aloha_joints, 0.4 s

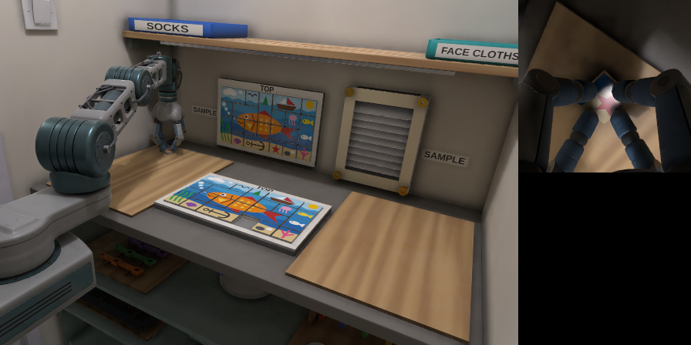R joints -2 -18 64 30 -2 85 126, 732 191 31, 0 0 -100, -24 -97 0, 28, tips 0 -24 155, 24 0 155, 0 22 155, -23 0 155. Torso joints 538. Base. Camera -266 -631 455, 84 40 -37, 45 -89 6
[-0.028, -0.319, 1.124, 0.530, -0.039, 1.492, 2.203, 0.17, 0.000, -0.024, 0.155, 0.024, 0.000, 0.155, 0.000, 0.022, 0.155, -0.023, 0.000, 0.155, 0.538, 0.000, 0.000, 0.000]

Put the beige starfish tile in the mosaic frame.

[-0.006, -0.343, 1.100, 0.559, -0.033, 1.486, 2.216, 0.08, 0.000, -0.016, 0.152, 0.009, 0.000, 0.149, 0.000, 0.009, 0.149, -0.008, 0.000, 0.148, 0.538, 0.000, 0.000, 0.000]
